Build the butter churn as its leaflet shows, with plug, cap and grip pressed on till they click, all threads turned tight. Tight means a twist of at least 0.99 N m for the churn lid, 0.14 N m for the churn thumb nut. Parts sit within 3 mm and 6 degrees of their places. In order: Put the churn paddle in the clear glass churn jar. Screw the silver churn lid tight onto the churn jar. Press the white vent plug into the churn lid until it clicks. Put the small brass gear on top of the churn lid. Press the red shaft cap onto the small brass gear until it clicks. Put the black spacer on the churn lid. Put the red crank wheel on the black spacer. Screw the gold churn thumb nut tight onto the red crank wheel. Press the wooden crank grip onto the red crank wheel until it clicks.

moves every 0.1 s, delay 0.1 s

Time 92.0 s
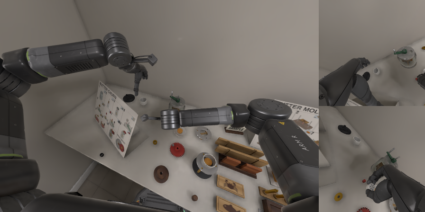C546 R507626342500600500514500599015t515529624i523555626m506562625r490543556l478542551e582566305 L474577361500600501481501402096t515522618i521384618m504384620r487384616l472386595e396534307 E507546

R528474538500520500500e500484502
R528473538501520500500e497484503
R527473538501520499500
R528473538500520499500
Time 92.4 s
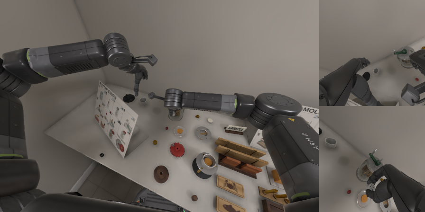C546 R516617356500600500537500593015t515529624i523555626m506562625r490543556l478542551e582562306 L474578361500600501481501402096t515522618i521384618m504384620r487384616l472386595e396535307 E507546

R528473538500520500500
R528476536501519500500
R523490530501516500500
R518504523501513500500
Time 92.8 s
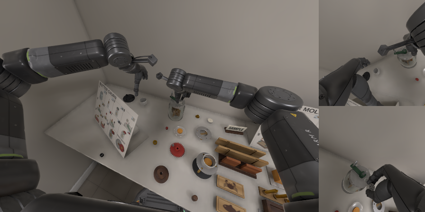C546 R528607373500600500563500577015t515529624i523555626m506562625r490543556l478542551e577557308 L474578361500600501481500402096t515522618i521384618m504384620r487384616l472386595e396535307 E507546

R510515513t500517495i498492497
R505517505501503499500t500516496e495506501
R501512499
R500504498500500500500
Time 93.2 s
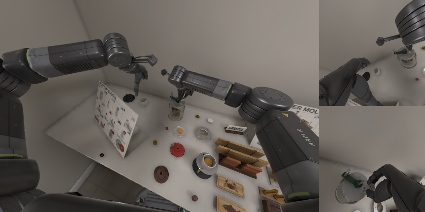C546 R532612378500600500570500571015t514529624i523555626m506562625r490543556l478542551e575559308 L474578361500600501481500402096t515522618i521384618m504384620r487384616l472386595e396535306 E507546

hold
R501499499
hold
R501500499
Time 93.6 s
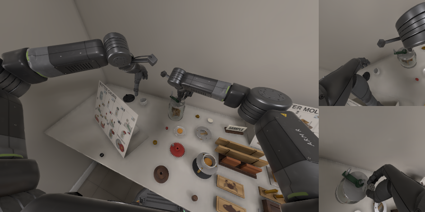C546 R532613378500600500570500571015t514528624i523555626m506562625r490543556l478542551e575559308 L474577361500600501481501402096t515522618i521384618m504384620r487384616l472386595e395535307 E507546

R501502499
R501504500
R500505500
R500505500
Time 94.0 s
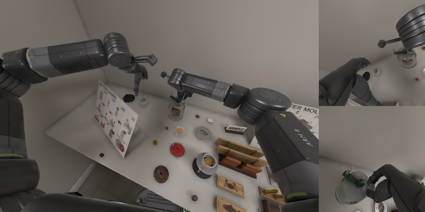C546 R532614378500600500570500571015t514528624i523555626m506562625r490543556l478542551e574560308 L474577361500600501481501402096t515522618i521384618m504384620r487384616l472386595e396535307 E507546

R500505500
R501505500
R501506499
R501506499
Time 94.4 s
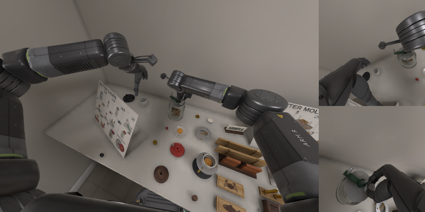C546 R531617379500600500570500571015t514528624i523555626m506562625r490543556l478542551e574561308 L474577361500600501481500402096t515522618i521384618m504384620r487384616l472386595e396535307 E507546

R501505499t502516495i499493497
R500505499
R500505499
R500505499
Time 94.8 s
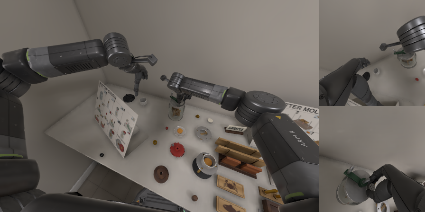C546 R531619379500600500570500571015t514529624i523555625m506562625r490543556l478542551e574563308 L474577361500600501481501402096t515522618i521384618m504384620r487384616l472386595e395535307 E507546

R501504499
R501503499
R501499499t502518494i498492497m500491496
Rt502520494
Rm500490496
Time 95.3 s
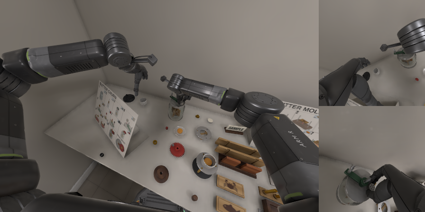C546 R531620379500600500570500571015t514529624i523554625m506562625r490543556l478542551e574564309 L474577361500600501481501402096t515522618i521384618m504384620r487384616l472386595e396535307 E507546

Rt502519494
hold
hold
R501500499t503523492i498490496m500489495
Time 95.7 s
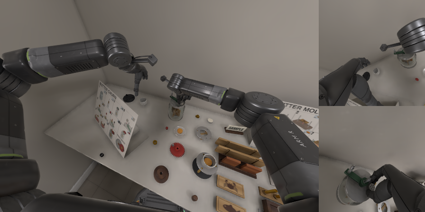C546 R531620379500600500570500571015t514529624i523555625m506562625r490543556l478542551e574564308 L474577361500600501481500402096t515522618i521384618m504384620r487384616l472386595e396535307 E507546

R501502499t504534485i497484492m499483491
R501505499t505536484i497483492m499482491
R501508499t505540480i496481490m499480489
R501510499t505544476i495481490m500478488
R500513500t503547472i493479488m501477487
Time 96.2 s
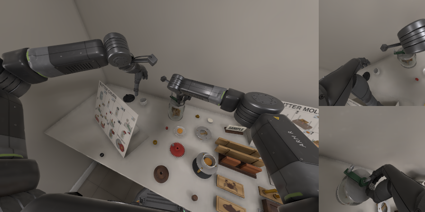C546 R532620379500600501570499571011t519531624i525552624m503560624r490543556l478542551e574564309 L474577361500600501481501402096t515522618i521384618m504384620r487384616l472386595e396535307 E507546

R500514499t501545473i494478488
R501516499t503545473m500477488
R501517499
hold
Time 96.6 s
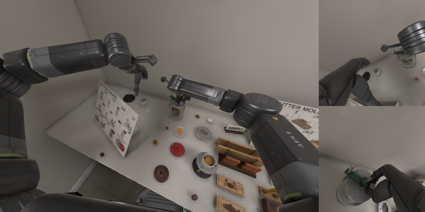C546 R532621380500600502570499571009t521532623i523552624m506560624r490543556l478542551e573565310 L474577362500600501481501402096t515522618i521384618m504384620r487384616l472386595e396535308 E507546

hold
R500505499499500500500t498531485i496486493m500485493
R500508498t498508498i499497499m500496499
R499507498t497497501i500502501m500502501
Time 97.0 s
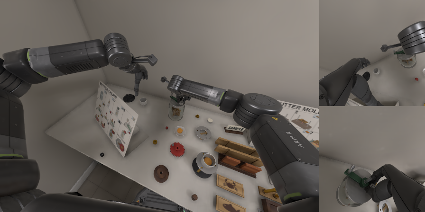C546 R532621380500600502571499571005t524535622i524550623m505558623r490543556l478542551e573565309 L474577362500600501481501402096t515522618i521384618m504384620r487384616l472386595e396535308 E507546

R498505498499499501500t496497500i499503501m500503501
Rt497497500i500503500m500503500
R500503498t497496500i500504500m500503500
R499495497t496493501i501512501m500508501r500499502l500499501
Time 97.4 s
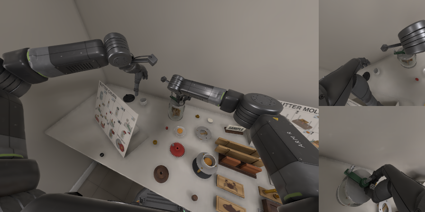C546 R532621379500600501570499571010t523532622i523552623m505561624r490543556l478542551e574565308 L474577361500600500481500402096t515522618i521384618m504384620r487384616l472386595e396535307 E507546

R500485497t493489502i502519502m501512501r500499504l501498503
R500475498t492491502i501520501l501498506
R501471498t495498501i499509501m501502501r500499506l500499504
R501476498i499501501m500497501
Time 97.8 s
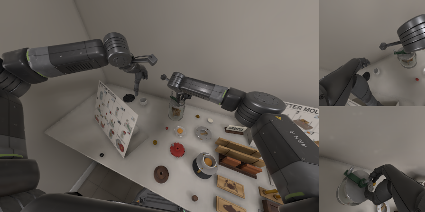C546 R531617379500600501570500571033t517522624i525569625m506572625r490542559l478540554e574563308 L474577361500600500481500402096t515522618i521384618m504384620r487384616l472386595e396534306 E507546

R501482499i499497500r500499505l500500502
R501491499i500497500
Rt500501500
Rl501500502
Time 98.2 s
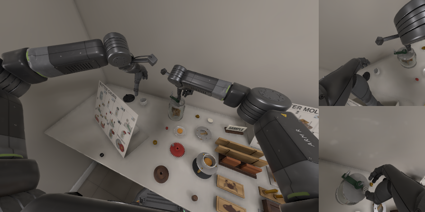C546 R531610379500600501570500571031t515523624i524570625m506569626r490540565l478540557e575560309 L474577361500600501481501402096t515522618i521384618m504384620r487384616l472386595e395534307 E507546

hold
hold
R507488499500496500500t500497500i500503500m501503500l500499501
R514480499500492500500e518486495
R524484499500487500500
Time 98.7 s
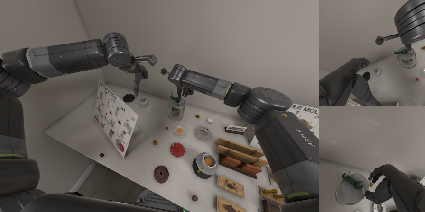C546 R533607379500600500568500573033t515523624i524570625m506570626r490540566l478539560e578557308 L474577361500600500481500402096t515522618i521384618m504384620r487384616l472386595e396535306 E507546

R531501499500484500500
R535521499500483500500
R535535500500483500500
R534543500500483500500
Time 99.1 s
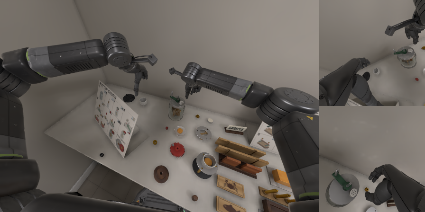C546 R544610379500600500551500586036t515521624i524572625m507572626r490540566l478539560e592560302 L474577361500600501481501402096t515522618i521384618m504384620r487384616l472386595e395534307 E507546

R534544500500482500500e528520480
R533544499500483500500e525517480
R534543499500483500500e521515482
R532542499500484500500
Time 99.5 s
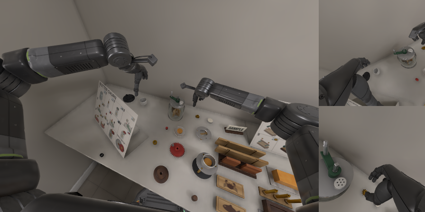C546 R556626380500600500531500595036t515521624i524572625m507572626r490540566l478539560e600566296 L474578361500600501481501402096t515522618i521384618m504384620r487384616l472386595e395535307 E507546

R530538499501485500500
R523529499501489501500
R515519499500492501500
R507509499500496500500
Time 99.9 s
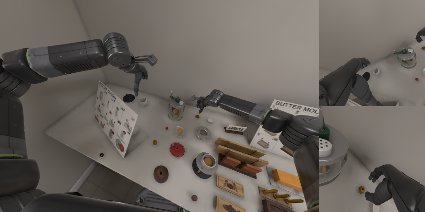C546 R568641380500600500512500599036t515521624i524572625m507572626r490540566l478539560e605572290 L474577361500600501481501402096t515522618i521384618m504384620r487384616l472386595e395535307 E507546

R502502499
hold
hold
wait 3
R498499499
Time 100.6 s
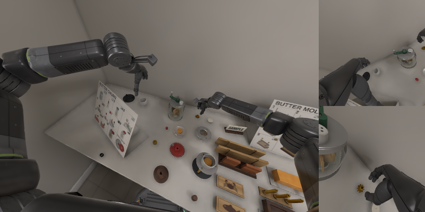C546 R570644380500600500508500600036t515521624i524572625m507572626r490540566l478539560e606573289 L474577361500600501481501402096t515522618i521384618m504384620r487384616l472386595e395535307 E507546

hold
hold
hold
R499509500
R499520501
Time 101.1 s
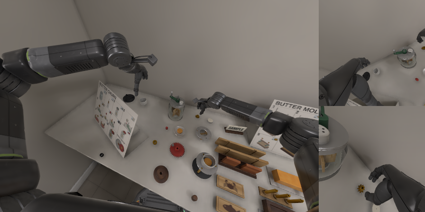C546 R569644380500600500508500600036t515521624i524572625m507572626r490540566l478539560e605573290 L474577361500600501481500402096t515522618i521384618m504384620r487384616l472386595e395535307 E507546

R499527500
R500524500
R500520500
R500516499e494506502
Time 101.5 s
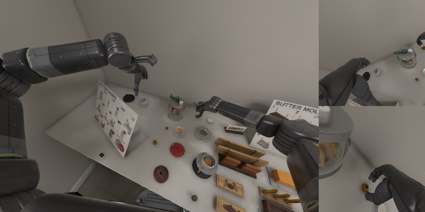C546 R569654380500600500508500600036t515521624i524572625m507572626r490540566l478539560e602579290 L474577361500600501481500402096t515522618i521384618m504384620r487384616l472386595e395535307 E507546

R499509499
hold
hold
hold
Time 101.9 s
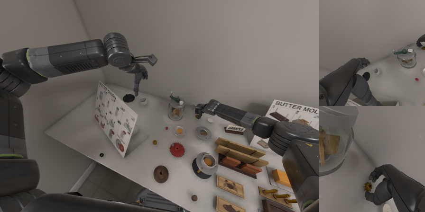C546 R569657380500600500508500600036t515521624i524572625m507572626r490540566l478539560e601579291 L474577361500600501481501402096t515522618i521384618m504384620r487384616l472386595e395535307 E507546

Rt500506500i500495500m500494500
hold
Ri500495500m500494500
Rt500505500i500495500m500494500
Rt500504500i500495500m500494500
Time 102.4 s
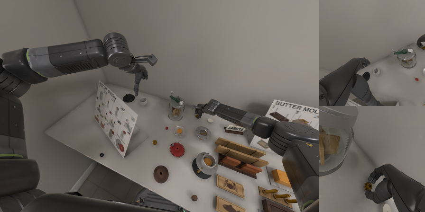C546 R569657380500600500508500600024t515527624i524567625m507565626r490540566l478539560e601579291 L474577361500600501481500402096t515522618i521384618m504384620r487384616l472386595e395535307 E507546

Rt500504500i500495500m500494500
Rt500504500i500495500m500494500
Rt500504500i500495500m500494500
Rt500500499i500495500m500499499
